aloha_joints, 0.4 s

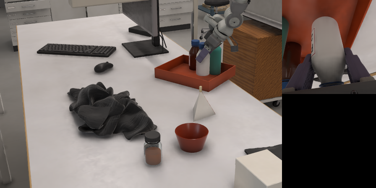R joints 33 38 -14 124 -27 -18 29, 409 -360 120, 43 -38 -82, 66 75 0, 56. Torso joints 354. Camera 923 1168 674, -14 -90 -41, -98 17 -5
[0.569, 0.660, -0.240, 2.162, -0.475, -0.318, 0.510, 0.60, 0.354]

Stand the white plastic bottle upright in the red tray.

[0.551, 0.726, -0.261, 2.155, -0.440, -0.378, 0.493, 0.56, 0.354]
